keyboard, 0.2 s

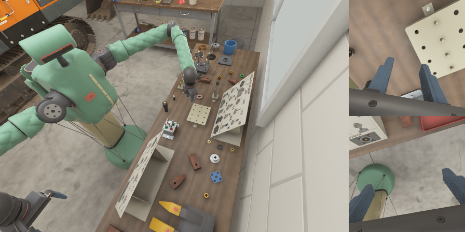R -500 624 20, 0 100 0, -42 0 -91, 110. L 40 847 717, 0 100 0, 48 0 -88, 43. Base. Camera 984, -7 83 56, 100 8 0

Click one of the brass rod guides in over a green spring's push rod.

L> d31 f4 w35 q1
